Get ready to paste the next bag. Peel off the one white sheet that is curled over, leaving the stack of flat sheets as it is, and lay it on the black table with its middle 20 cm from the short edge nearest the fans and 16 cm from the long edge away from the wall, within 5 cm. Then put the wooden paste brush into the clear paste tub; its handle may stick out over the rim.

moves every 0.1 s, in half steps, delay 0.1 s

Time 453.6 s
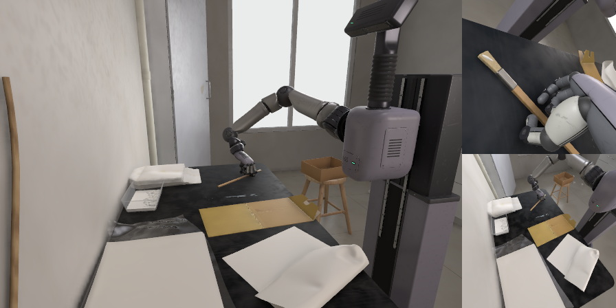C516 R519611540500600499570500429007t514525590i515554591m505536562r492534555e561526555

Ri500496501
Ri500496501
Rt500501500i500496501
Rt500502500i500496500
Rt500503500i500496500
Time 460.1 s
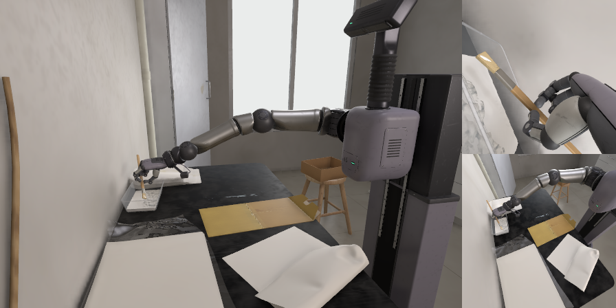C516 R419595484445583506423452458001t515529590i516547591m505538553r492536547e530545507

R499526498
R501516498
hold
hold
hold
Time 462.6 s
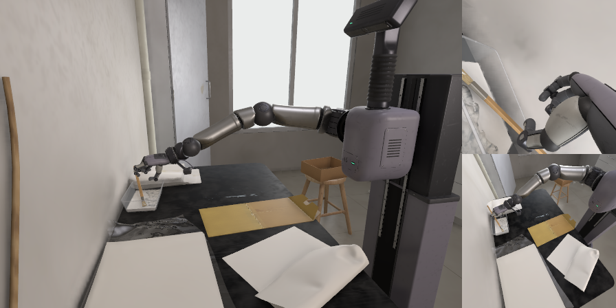C516 R425586485444583507423452459021t514516591i514563592m505536562r492534555e533531518

R607434505e558416586
R598444503
R565466501
hold
hold
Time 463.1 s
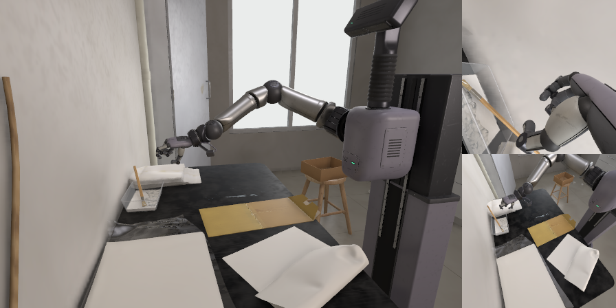C516 R444574486444583506423451459022t514515591i513563592m505536562r492534555e543518531

hold
hold
hold
hold
R501498498
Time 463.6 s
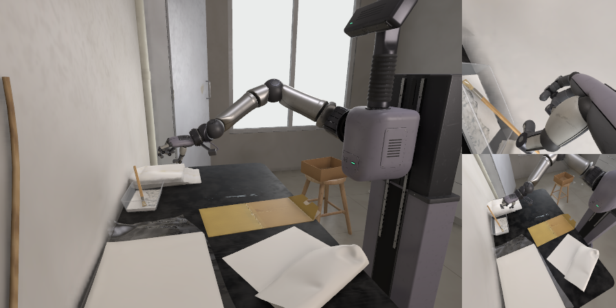C516 R444574486445583506423452459022t514515591i513563592m505536562r492534555e543518531

hold
hold
hold
hold
hold
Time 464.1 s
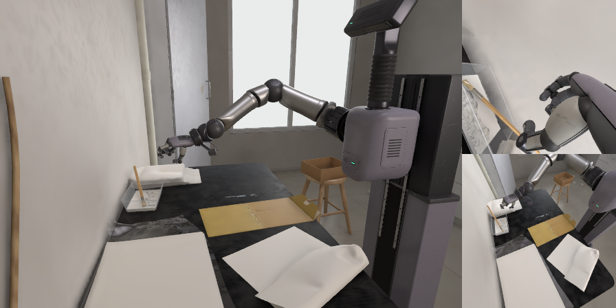C516 R444574486445583506423452459022t514515591i513563592m505536562r492534555e543518531

hold
hold
hold
hold
hold
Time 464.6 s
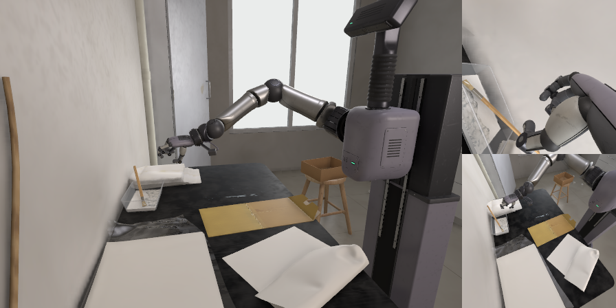C516 R444574486445583506423452459022t514515591i513563592m505536562r492534555e543518531

hold
hold
hold
hold
hold
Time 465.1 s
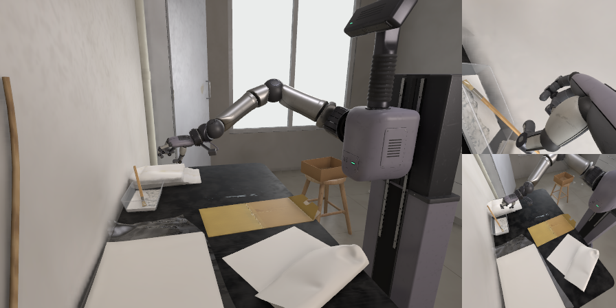C516 R444574486445583506423452459022t514515591i513563592m505536562r492534555e543518531

done
